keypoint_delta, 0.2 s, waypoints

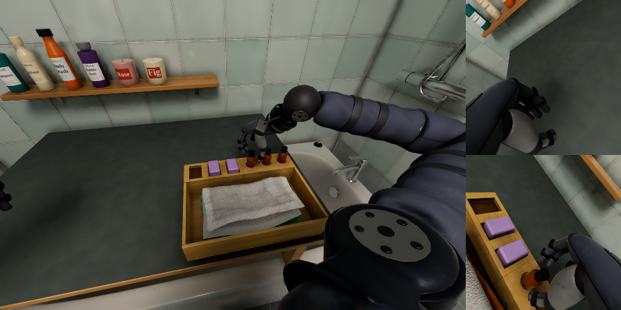R 58 347 416, -1 100 0, -66 -1 75, 42, tips 15 18 124, 24 76 126, 7 76 125, -10 40 66, -22 39 60. L -411 274 163, 0 100 -1, 43 0 -90, 26, tips 14 -26 124, 21 -68 125, 4 -68 125, -13 -68 122, -28 -70 109. Base. Head -39 40. Camera 466, 0 64 76, 100 0 0

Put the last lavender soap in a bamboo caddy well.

R499475504505499494496499504t500496500i500503500m500504500r500500500l500500500 L500500500502500496498500504t500500500i500501500m500501500r500501500l500501500 B500500500
